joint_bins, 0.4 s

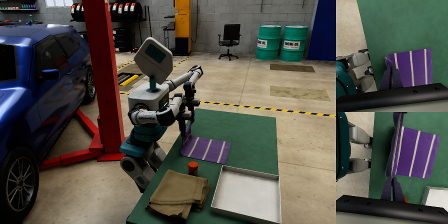R joints 112 34 -91 132 -76 87 9, 310 -99 161, 12 0 -99, 99 -3 12, 6. L joints 116 40 -96 134 105 -85 1, 316 124 162, 12 0 -99, 99 -2 12, 5. Torso joints 287. Base. Camera 707 -1528 1022, -30 86 -42, 95 32 -3

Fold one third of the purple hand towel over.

123 127 125 127 130 127 127 13 122 128 125 127 129 129 127 0 128 128 128 128
